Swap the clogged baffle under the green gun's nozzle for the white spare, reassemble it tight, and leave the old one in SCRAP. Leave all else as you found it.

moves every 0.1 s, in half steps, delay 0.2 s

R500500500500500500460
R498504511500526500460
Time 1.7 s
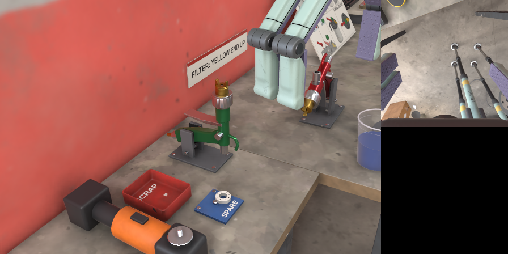C530 R530532334500600500580500560120e581514394

R495508527500564500460e533488508
R491512546500590500460e540492515
R488516558500598500460e540498519
R485520566500600500460e540502519
R486520564500598500500e536504517
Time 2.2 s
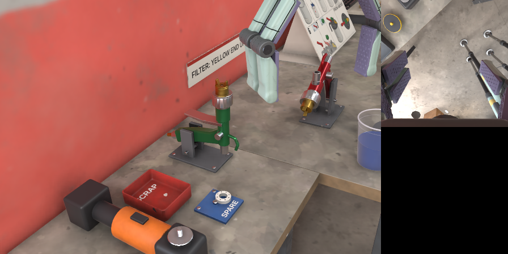C530 R528534342500600500600500507091e589512396

R487520567500600500500e536502515
R488518565500598500500e532502513
R486520564502600501500e530502512
R486520564502600501500e526502511
R487520567500600500500e517512515
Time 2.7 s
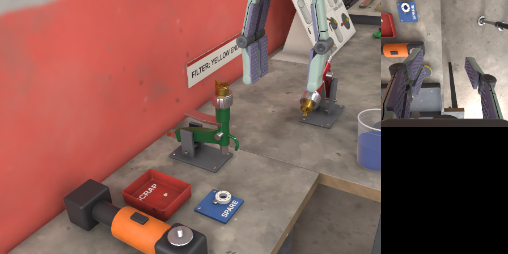C530 R525540359500600500568500427060e597513400

R488518565500598500500e507522519
R486520564500598500500e502528520
R486520564502598501500e510510511
R486520564502598501500e508512510
R486518564502598501500e507508507
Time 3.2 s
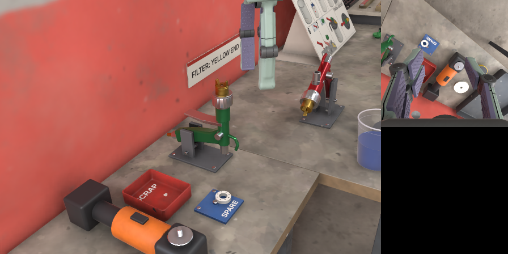C530 R521545377500600499484499401060e600517404

R485520566500600500500e507504504
R486518564500598500500e503508507
R489518564500598500500e501508505
R488520565500598500500e503502502
R488518565503600499500e497510505
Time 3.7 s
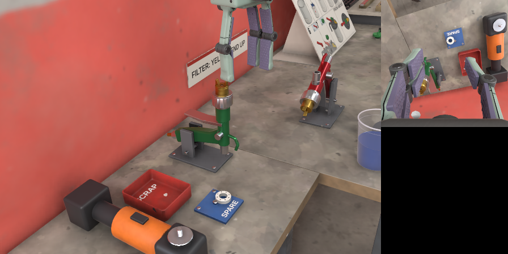C530 R518550394500600499413500451060e602520406

R486518564503600499500e495510504
R485522566502600501500e496502500
R485520566502600501500e496494495
R488518563500600500500e488512504
R487516560500598500500e484518507
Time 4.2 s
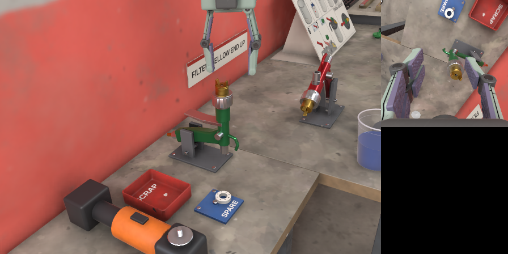C530 R514555411500600500408500539060e600521406

R489516549502598501500e487508502
R494512536503598499500
R496506521502574501500
R498502511500536500500
R499500502
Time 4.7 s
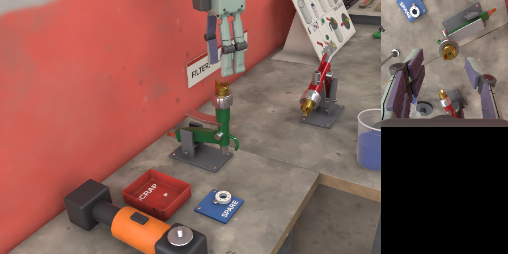C530 R512559423500600500467500594060e597522406

hold
hold
hold
R500516500502504501500
R499532502502506501500
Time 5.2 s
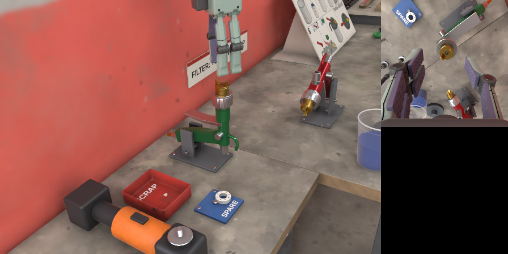C530 R512559423500600500471500596060e597522406

R500550504500506500500
R499558506498506499500
R500560504500508500500
R501552503500508500500
R502538501500508500500
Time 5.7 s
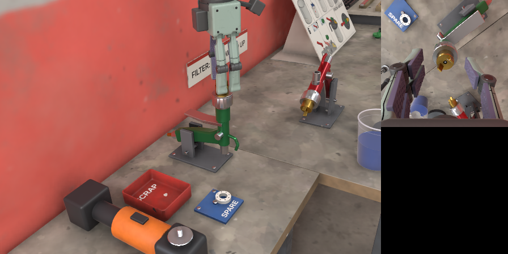C530 R512571424500600500476500597060e599526409

R500524500500506500500
R501514498
hold
hold
hold
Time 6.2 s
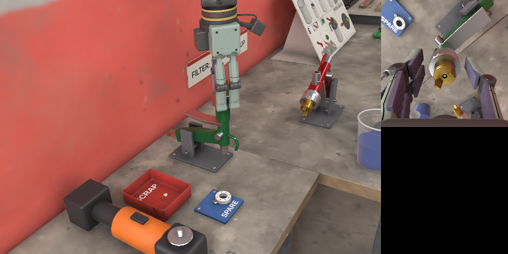C530 R512577424500600500480500598060e600528410

R497498501500500500466
hold
R499500502
hold
hold
hold
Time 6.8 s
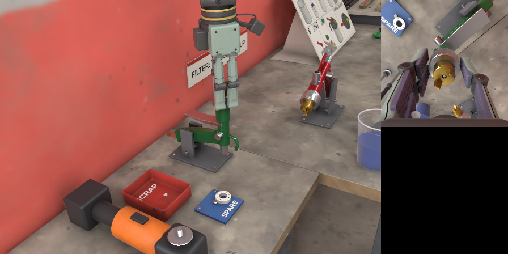C530 R512577424500600500480500598041e600528410

R499500502500456500500
R499498502500408500500
R499498502499386502500
R499498502499384502500
R500498500500382500500
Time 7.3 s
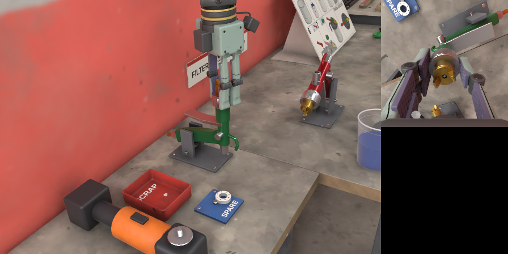C530 R512577424500600500435500576040e600531411

R500498500500386500500
R500498500500384500500
R500498500500386500500
R500498500500384500500
R500498500500386500500
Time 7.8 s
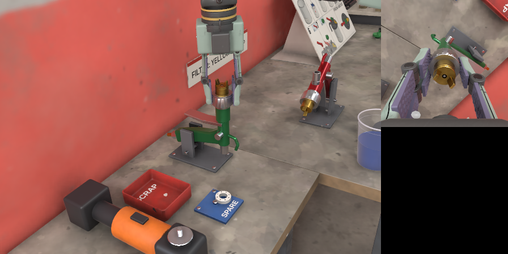C530 R512577424500600500402500482040e599536413

R500498500500386500500
R500498500500384500500e494522506
R500498500500384500500
R500498500500384500500e501494498
R500498500500386500500
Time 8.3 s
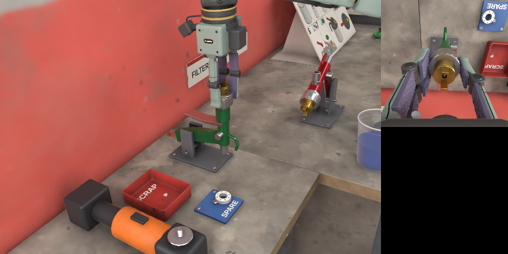C530 R512577424500600500475500403040e598541415

R500498500500386500500
R500498500500386500500
R500498500500386500500e501492498
R500498500500384500500
R500498500500386500500
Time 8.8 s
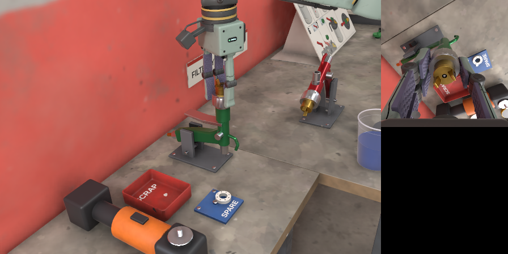C530 R512577424500600500563500422040e598540415

R502498501500384500500
R502498501500386500500e502488497
R500498500500388500500
R500498500500386500500
R500498500500384500500
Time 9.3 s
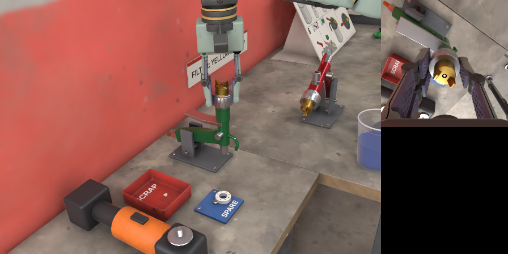C530 R512577424500600500599500514040e598540414

R500498500500386500500
R499498502500386500500
R499498502500392500500
R499498502500430500500
R499498502500472500500
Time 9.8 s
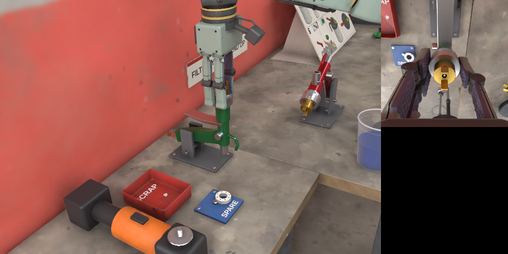C530 R512577424500600500540500592040e597543415

hold
hold
R500500500500500500500
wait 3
R500500500500502500510
R499500502500512500508e508480495
R499500502500548500500
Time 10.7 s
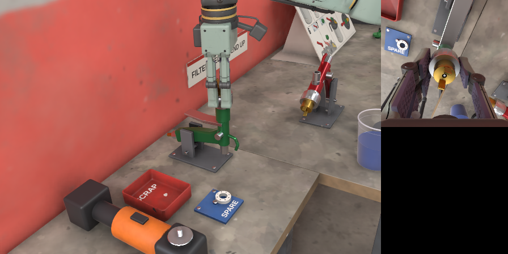C530 R512577424500600500528500596040e597544415

R502498501500588500500e509472494
R502500501500608500500
R502500501500614500500
R500500500500616500500
R499500497500614500500
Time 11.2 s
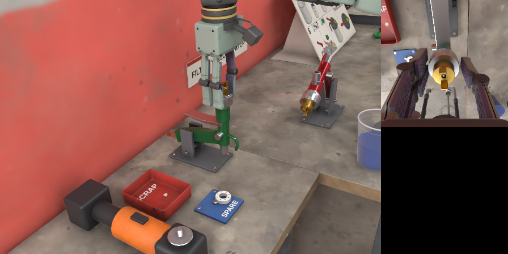C530 R512577424500600500580500560048e599537414

R501500498500616500500
R500500500500616500500e504494498
R500500500500616500500
R498500499500614500500
R500498500500618500500
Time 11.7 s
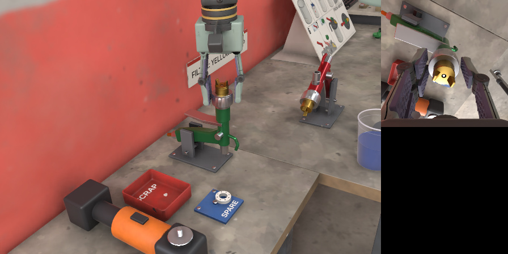C530 R512577424500600500593500462048e599534413

R500500500500614500500
R500500500500616500500
R498500499502614501500e503488495
R498498499502614501500e500500500
R500500500500616500500e501506503
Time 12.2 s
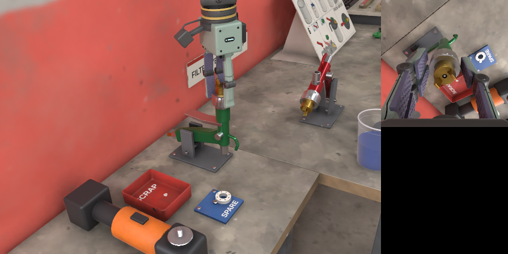C530 R512577424500600500513500401048e600529411

R500500500499616502500
R500500500500614500500e502504501
R500500500500614500500
R499502502500614500500e498498499
R500498500500614500500e499504502
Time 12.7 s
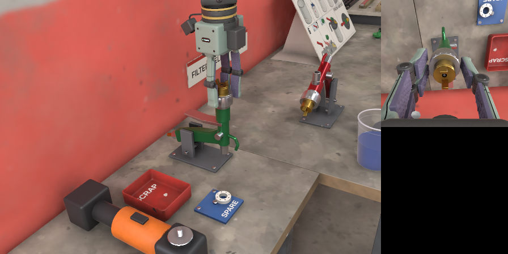C530 R512576424500600500421500439048e600530411

R500500500500610500487
R500502500500570500500
R500500500500524500500
R500498500500460500500
R500500500500412500500
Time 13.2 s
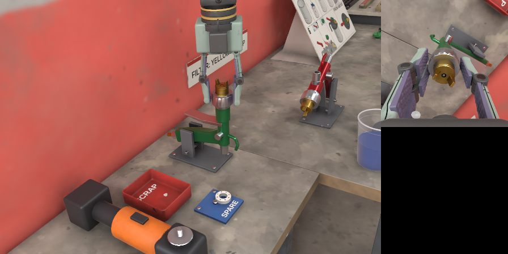C530 R512577424500600500401500517041e600529411

R500500500500390500500
R500500500500386500492
R500500500500384500500
R500500500500382500500
R500500500500382500504
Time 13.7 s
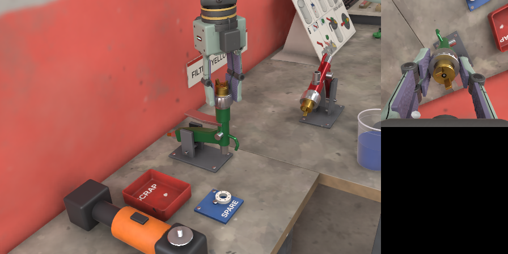C530 R512577424500600500420500439040e599534413

R500500500500384500500
R500500500500384500500
R502500501500384500500
R502500501500384500500
R502500501500382500500
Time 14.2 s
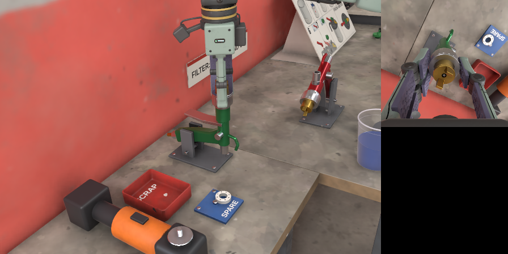C530 R512577424500600500513500401040e599538414

R500500500500384500500e500500500
R500500500500384500500
R499500502500382500500
R501500503500382500500
R499500502500386500500e505488496
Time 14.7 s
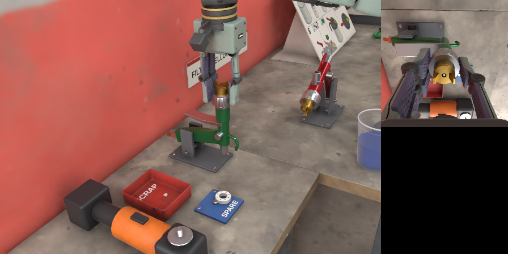C530 R512576424500600500593500462040e598541415

R499500502500386500500
R499500502500384500500
R499500502500386500500
R499500502500384500500
R499500502500392500500
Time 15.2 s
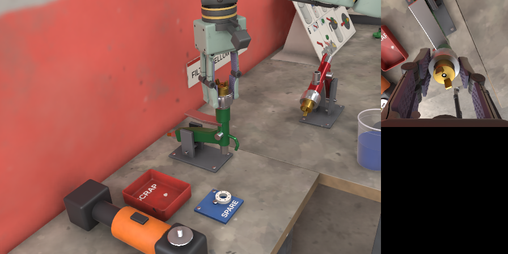C530 R512576424500600500579500561040e598541415

R499500502500430500500
hold
hold
R500500500500500500500
R500500500500500500510
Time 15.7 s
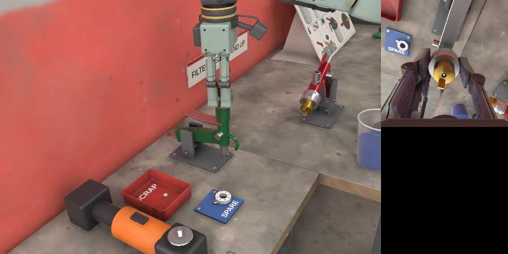C530 R512576424500600500529500596040e597543415

R500500500500502500508
R500500500500510500500
R500500500500546500500
R500500500500586500500
R500500500500610500500
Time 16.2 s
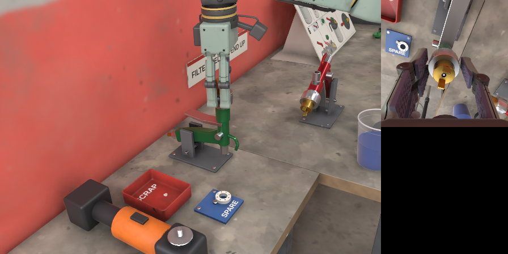C530 R512576424500600500541500591048e597542415

R500500500500616500500
R500498500500616500500
R500500500500616500500
R500500500500614500500
R500500500500614500500
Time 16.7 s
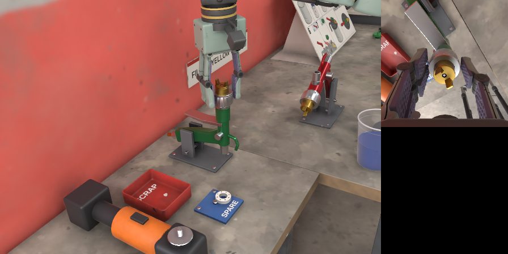C530 R512576424500600500599500512048e598538414

R500500500500616500500
R501500498500614500500
R500500500500614500500e505474491
R500500500500614500500
R500498500500614500500
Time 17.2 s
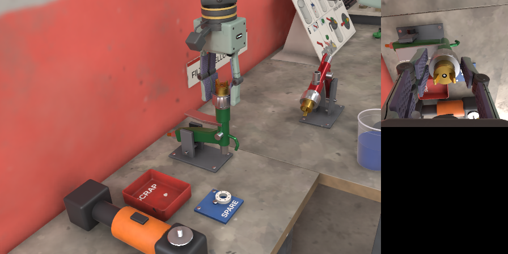C530 R512576424500600500552500414048e599533412

R500500500500614500500
R498500499500614500500e502492497
R498500499502614501500e500500500
R500500500500616500500
R500498500500616500500e500502500
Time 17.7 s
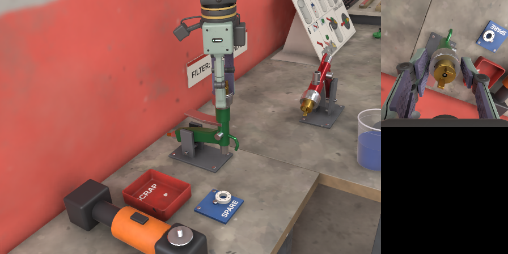C530 R512576424500600500453500412048e600530411

R500498500500616500500
R500502500500612500500e500500500
R500500500500612500500e501506503
R500500500500608500487
R500500500500570500500
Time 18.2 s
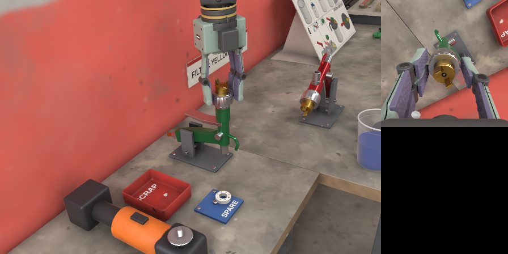C530 R512576424500600500401500486048e600530411

R500498500500522500500
R500500500500462500500
R500500500500412500500
R500500500500390500500
R500500500500386500493
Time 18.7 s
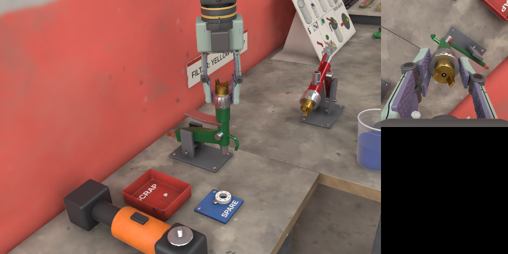C530 R512576424500600500401500486040e600530411

R500500500500386500500
R500500500500386500500
R500500500500382500500
R500500500500384500500
R499500502500386500500
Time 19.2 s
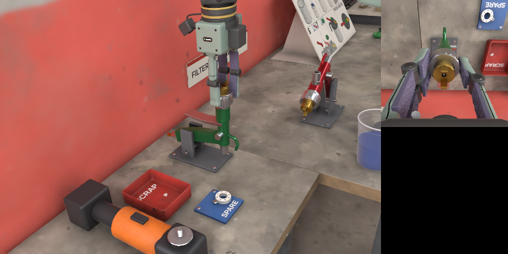C530 R512576424500600500472500404040e599535413

R499500502500384500500
R499500502500384500500
R499500502500384500500
R499500502500384500500e500500500
R500500500500386500500
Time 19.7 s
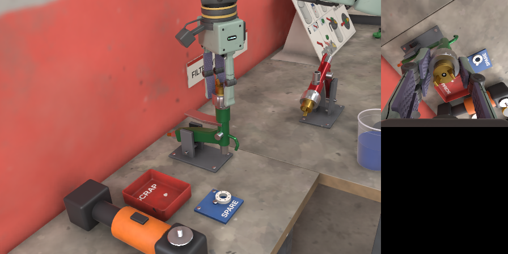C530 R512576424500600500561500421040e598540414

R500500500500384500500
R500500500500384500500
R500500500500384500500e504490498
R500500500500384500500
R500500500500384500500
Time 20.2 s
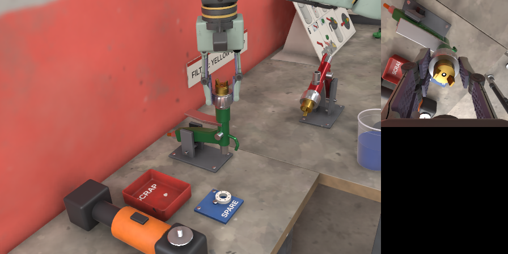C530 R512576424500600500599500513040e598540415

R500500500500382500500
R500500500500384500500
R500500500500392500500
R500500500500432500500
hold
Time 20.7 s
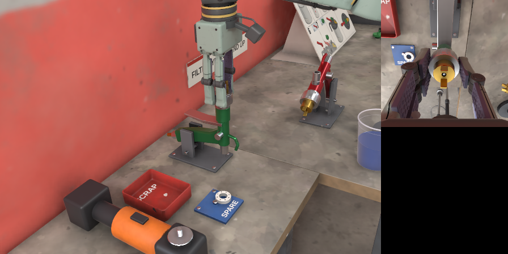C530 R512576424500600500540500592040e597542415

R500500500500496500500
hold
R500500500500500500510
R500500500500502500508
R500500500500510500500
R500500500500546500500
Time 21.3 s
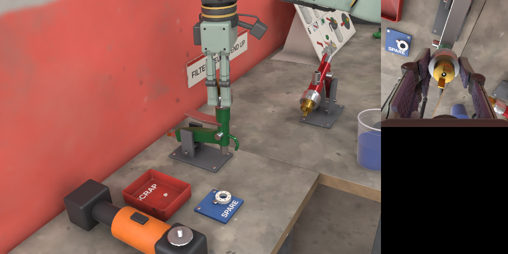C530 R512576424500600500529500596042e597543415

R500500500500586500500
R500500500500608500500
R502500501500616500500
R502500501500616500500
R500500500500616500500
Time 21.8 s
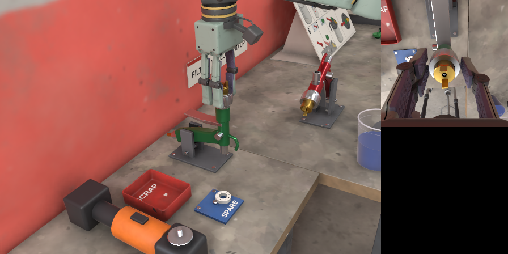C530 R512576424500600500579500561048e598540415

R500500500500614500500e504478493
R501500498500614500500
R500500500499616502500
R498500499499616502500
R498500499500614500500
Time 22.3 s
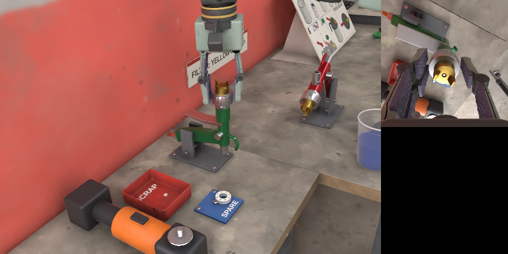C530 R512576424500600500592500461048e599535413

R500500500500614500500
R500500500500614500500
R500500500500614500500
R498498499500614500500e502494497
R500500500500614500500
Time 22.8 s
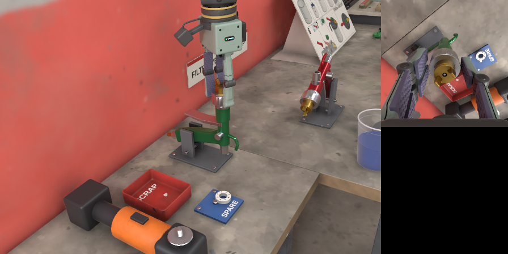C530 R512576424500600500513500401048e600530411

R500500500500616500500
R500500500500614500500e502502501
R500500500500614500500
R499502502500614500500e502502501
R500498500500616500500e501506503
